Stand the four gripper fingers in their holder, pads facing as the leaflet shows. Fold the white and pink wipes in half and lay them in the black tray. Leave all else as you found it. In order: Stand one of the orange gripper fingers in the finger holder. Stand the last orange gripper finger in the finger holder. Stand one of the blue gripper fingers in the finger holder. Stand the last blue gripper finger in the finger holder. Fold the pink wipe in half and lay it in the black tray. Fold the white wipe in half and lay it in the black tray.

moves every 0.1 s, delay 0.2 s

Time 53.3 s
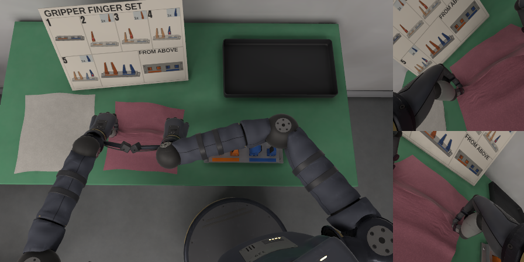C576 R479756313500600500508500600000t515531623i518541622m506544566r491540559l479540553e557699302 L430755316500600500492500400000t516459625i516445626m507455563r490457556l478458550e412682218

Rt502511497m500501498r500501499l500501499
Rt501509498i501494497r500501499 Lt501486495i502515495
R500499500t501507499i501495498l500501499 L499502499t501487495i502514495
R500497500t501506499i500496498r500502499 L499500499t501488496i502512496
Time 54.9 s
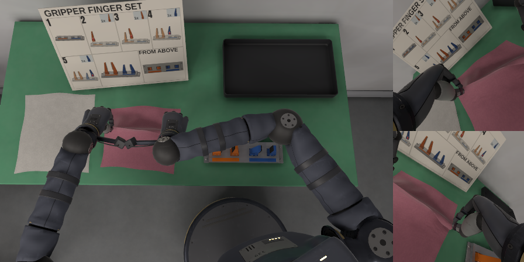C576 R479739312501600500508500600000t515532624i518544623m506544565r490542558l478541553e557692303 L430740316500600500492500400000t516460625i517445626m507455564r490457557l478458551e412678215

Rt501503499i500501500
R500501500t500496500i498511503m500500502r500500502l501500501
R499503499t500488501i497526503m500500506r500498504l500500503
R499505499t500485501i497530503m500500506r500498504l501498505
R499506498i499523499m500500505r500498503e498500499
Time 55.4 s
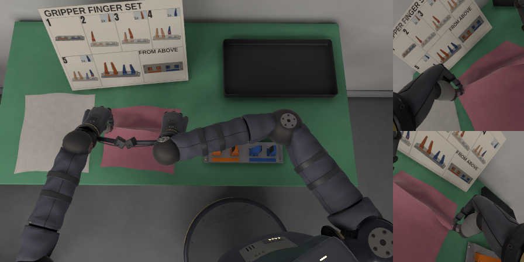C576 R479740312501600500508500600006t515528624i516554626m506544569r490541561l478541555e556692303 L430740316500600500492500400000t516460625i517445626m507455564r490457557l478458551e412678215

R499506498m500500502r500500502l501499503 Ll501501501
R499506498m500500501r500500502
R499506498l500500501
R499506499r500501501
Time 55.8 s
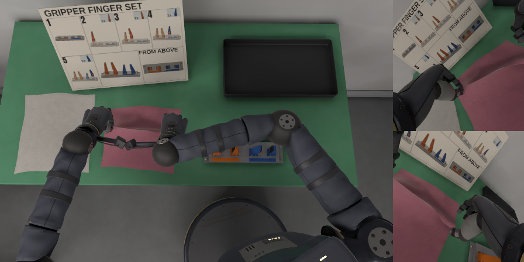C576 R478743312500600500508500600029t515517624i515577625m506544574r490540565l479539559e556693302 L430740316500600500492500400000t516460625i517445626m507455564r490457557l478459552e412678215

R499506499
R499505499500500501500
R499504499
R499503499
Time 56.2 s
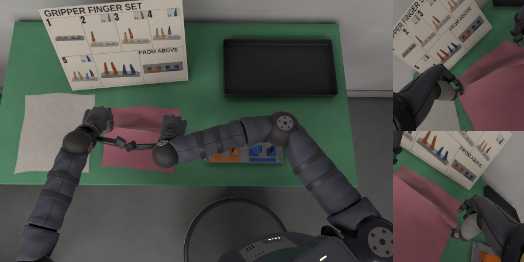C576 R478745311500600500508500600029t515516624i515577625m506544574r490540566l479539560e555694302 L430740316500600500492500400000t516460625i517445626m507455564r490457557l478459552e412678215

hold
hold
hold
R501506500
R501512500
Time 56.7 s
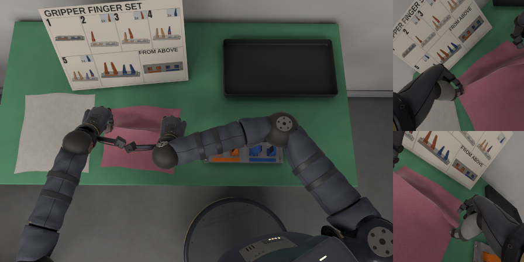C576 R477746311500600500508500600029t515516624i515577625m506544574r490540566l479539560e555695302 L430740316500600500492500400000t516460625i517445626m507455564r490457557l478459552e412678215

R501517500
R501518500500499499500
R500514500
R500509499500500500500
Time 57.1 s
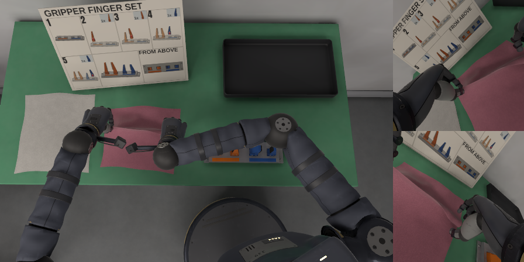C576 R478753311500600500507500600029t515516624i515577625m506544574r490540566l479539560e555699301 L430740316500600500492500400000t516460625i517445626m507455564r490457557l478459552e412678215

R500506500
R500504500
R500502500
hold
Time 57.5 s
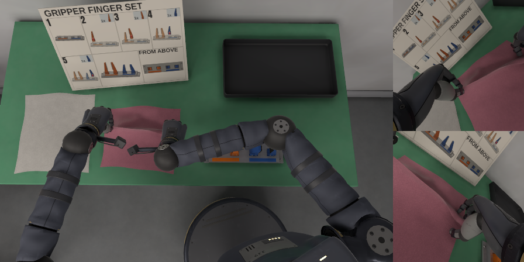C576 R478756311500600500507500600030t515516624i515577625m506544574r490540566l479539560e555700301 L430740316500600500492500400000t516460625i517445626m507455564r490457557l478459552e412678215

R501502500
hold
Rt501500500
hold
R500501500
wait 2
Rt501505500i500495500
Rt500505500
Ri500495500
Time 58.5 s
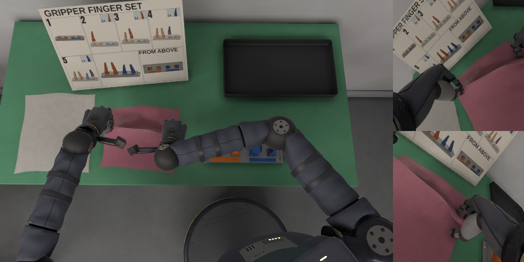C576 R478756311500600500507500600028t515517624i515576625m506544574r490540566l479539560e555700301 L430740316500600500492500400000t516460625i517445626m507455564r490457557l478459552e412678215

Rt500505500i500495500
Ri500495500
Rt501505500i500495500
Rt501506500i500495500
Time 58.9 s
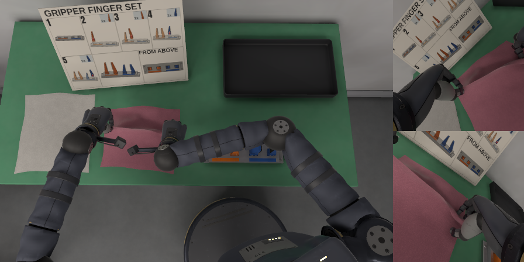C576 R478756311500600500507500600024t515519625i515570626m506544574r490540566l479539560e555700301 L430740316500600500492500400000t516460625i517445626m507455564r490457557l478459552e412678215

Ri500495500
Rt500502500i500494500
Ri500494500
Ri500494500
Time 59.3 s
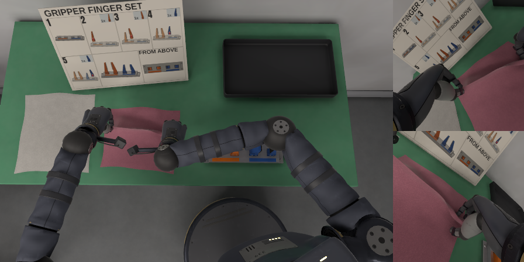C576 R478755310500600500507500600020t515519625i515565626m506544574r490540566l479539560e555700301 L430740316500600500492500400000t516460625i517445626m507455564r490457557l478459552e412678215

Ri501493499
Ri501492499
Ri501492499
hold
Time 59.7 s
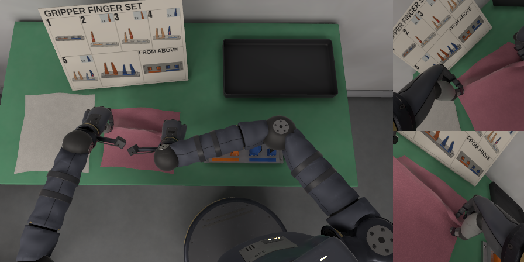C576 R478755311500600500507500600016t515519625i516558626m506544574r490540566l479539560e555700301 L430740316500600500492500400000t516460625i517445626m507455564r490457557l478459552e412678215

Ri500495500
hold
Ri501494499
Rt500506499i500497499
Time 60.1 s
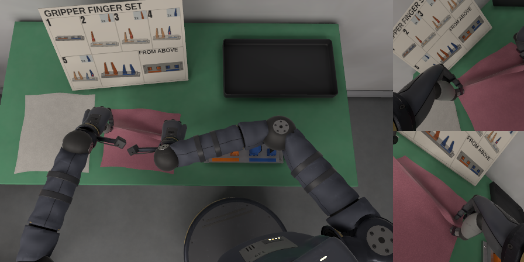C576 R478755311500600500507500600014t515520625i516553626m506544574r490540566l479539560e555700301 L430740316500600500492500400000t516460625i517445626m507455564r490457557l478459552e412678215

Rt501512498i501493497m500500499r500500499l500500499
Rt501517497i502489496m500500497r500500497l501500497
Rt501517496i502488495
Ri502490496m500500497r500500497l501500497
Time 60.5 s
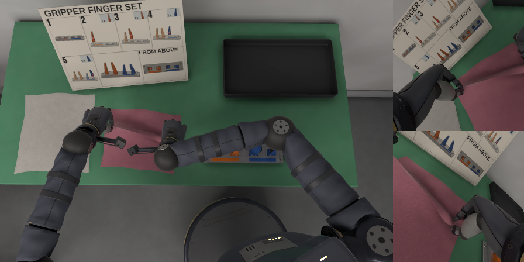C576 R478756311500600500507500600003t515527624i518546624m506544572r490540565l479539559e555700301 L430740316500600500492500400000t516460625i517445626m507455564r490457557l478459552e412678215

Rt501514497i502488495m500500497r500500497
Rt501514497m500500497r500500497l500500498
Ri501488494m500500497r500500497l500500498
Rt500515496m500500497l500501498
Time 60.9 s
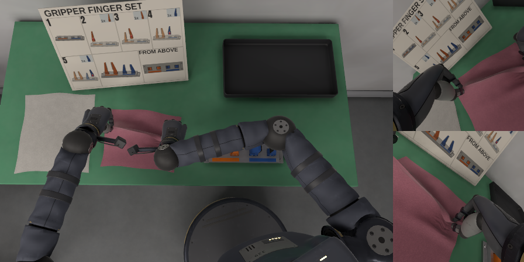C576 R478756311500600500507500600000t516530624i519545624m506544568r490540561l479539555e555700301 L430740316500600500492500400000t516460625i517445626m507455564r490457557l478459552e412678215

Rt501515496m500500497r500501497l500501498
Rm500500497l500501498
Rl500501498
Rm500501498r499501499
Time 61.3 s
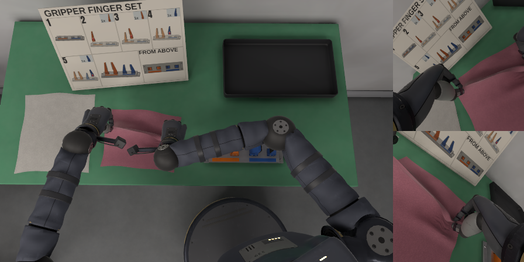C576 R478756311500600500507500600000t515531624i517546624m506544564r490541557l478541552e555700301 L430740316500600500492500400000t516460625i517445626m507455564r490457557l478459552e412678215

Rt501512497i502488495l500501499
R501500500t501511498i502490496r500501499
R501498500t501510498r500501499
R501495500t500510498i500492497r500502499e499494501
R500489500t500509498
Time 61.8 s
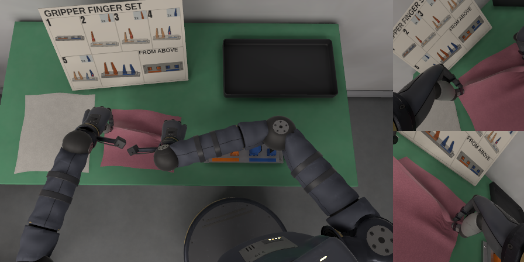C576 R478755311500600500507500600000t516531624i519546624m506545563r490542556l478542551e555700301 L430740316500600500492500400000t516460625i517445626m507455564r490457557l478459552e412678215

R500482500
R500477500
R500474500i501493497
R501476500m500500501r500499501
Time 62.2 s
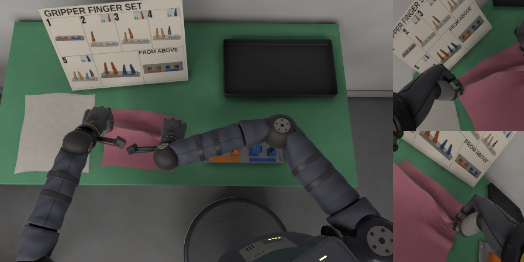C576 R478748311500600500507500600000t515531625i518546624m506545563r490543556l478542551e555696301 L430740316500600500492500400000t516460625i517445626m507455564r490457557l478459552e412678215

R500482500t500508498
R500488500l500500501
hold
hold
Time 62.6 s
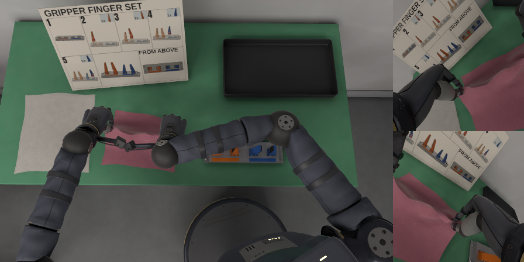C576 R478741311500600500507500600000t515530625i518546624m506545563r490542557l478542551e555692302 L430740316500600500492500400000t516460625i517445626m507455564r490457557l478459552e412678215

Rl501500500
hold
hold
hold
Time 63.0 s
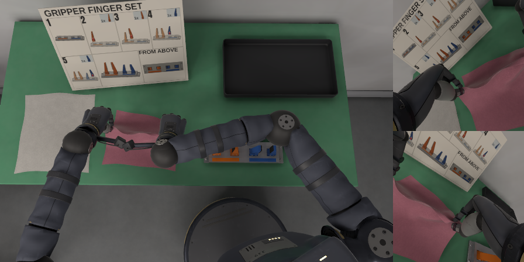C576 R478740311500600500507500600000t515530625i518545624m506545564r490542557l478542552e555692302 L430740316500600500492500400000t516460625i517445626m507455564r490457557l478459552e412678215

R503489502e504489503 L502490501
R507478505e507478505 L505478502e501491500
R512468509e512469508 L510467505501500500500e502486502
R518463512501500500500e518462509 L515462508502499500500e503485504
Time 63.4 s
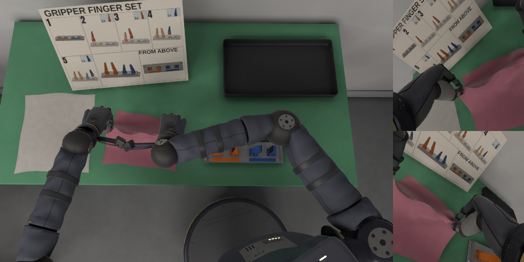C576 R478737312500600500507500600000t515530625i518545624m506545564r490542557l478542552e557687303 L430737316500600500492500400000t516460625i517445626m507455564r490457557l478459552e412677215

R526465516503499500500e526466511 L523465512503499500500
R533470520505499500500e534476513 L531470516504499500500
R538475523506498500500i500494498e537483513 L537475519506498500500
R539478524507498500500e541486512 L539478520507498500500
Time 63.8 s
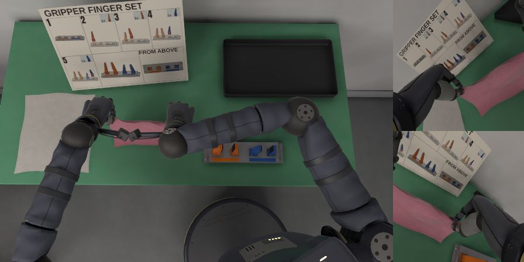C576 R487722317500600503506497600000t515530625i518545624m506545564r490542557l478542552e567674308 L438722321500600504494504400000t516460625i517445626m507455564r490457557l478459552e414671219

R541481524507498499500e542489510 L540481521507498500500
R542485525507498499500e544491508 L542485522507498500500
R544490526507499499500e546494506 L544490523508498500500
R545494527507499500500e548497504 L546494524508498500500
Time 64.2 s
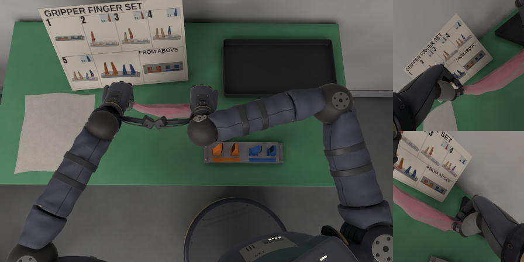C576 R505713328500599514503486599000t515531624i517546624m506545564r490542557l478542552e586669312 L455713330500599513497513401000t516460625i517445626m507455564r490457557l478459552e418665229

R546497527507498500500e549500501 L546498524508498499500
R546499527507498499500e549502498 L546499524507499499500
R545501527507499499500e549506496 L545500524507499500500
R544501526506499500500e548507493 L544500524506499500500
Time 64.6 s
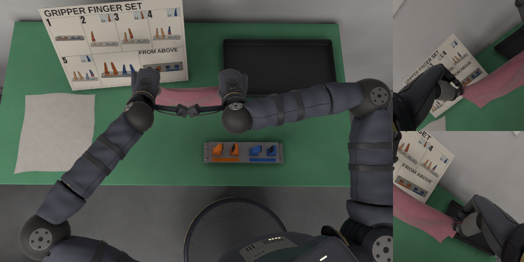C576 R525711341500597524501476597000t515531624i517547624m506545564r490542557l478542552e608668313 L475711341500597525499525403000t516460625i517445626m507455564r490457557l478459552e426663243

R543501525505499500500e547510491 L543501523505499500500
R543501524504500500500 L542501523505499500500
R542501524504500500500 L542501524504500500500
R541501524504500500500 L541502524504500500500
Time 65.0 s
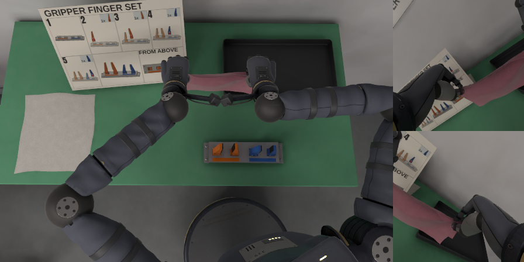C576 R544711352500595532499468595000t515531624i517547624m506545564r490542557l478542552e628673309 L494711352500595533501533405000t516460625i517445626m507455564r490457557l478459552e439664257

R542502524503500500500 L541502524504500500500e536503526
R542502524503500500500 L542501523504500500500
R542501524503500500500e531505481 L542501523503500500500
R542501524503500500500e527503481 L542502524503500500500
